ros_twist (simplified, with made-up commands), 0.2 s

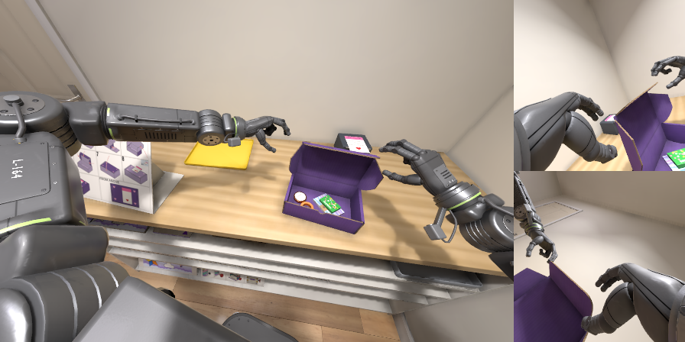R 536 -148 235, 65 61 -45, 23 41 88, 51, tips 13 8 104, 20 71 105, 5 71 105, -9 34 55, -18 32 49. L 548 124 220, 26 -64 -72, -73 36 -58, 50, tips 13 -8 104, 20 -71 106, 6 -70 105, -9 -33 56, -18 -32 50. Base. Camera 128 30 508, 67 26 -70, 37 -93 0

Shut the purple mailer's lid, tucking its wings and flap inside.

right_twist: {linear: {x: 0.140, y: -0.024, z: -0.079}, angular: {x: -0.03, y: 0.43, z: 0.80}}
right_gripper: {position: 0.051}
right_thumb: {thumb_x: 0.000, thumb_y: 0.000, thumb_z: 0.000}
right_index: {index_x: 0.000, index_y: 0.000, index_z: 0.000}
right_middle: {middle_x: 0.000, middle_y: 0.000, middle_z: 0.000}
right_ring: {ring_x: 0.000, ring_y: 0.000, ring_z: 0.000}
right_little: {little_x: 0.000, little_y: 0.000, little_z: 0.000}
left_twist: {linear: {x: 0.046, y: -0.109, z: 0.018}, angular: {x: -0.03, y: -0.95, z: -0.48}}
left_gripper: {position: 0.050}
left_thumb: {thumb_x: 0.000, thumb_y: 0.000, thumb_z: 0.000}
left_index: {index_x: 0.000, index_y: 0.000, index_z: 0.000}
left_middle: {middle_x: 0.000, middle_y: 0.000, middle_z: 0.000}
left_ring: {ring_x: 0.000, ring_y: 0.000, ring_z: 0.000}
left_little: {little_x: 0.000, little_y: 0.000, little_z: 0.000}
cmd_vel: {linear: {x: 0.000, y: 0.000}, angular: {z: 0.00}}
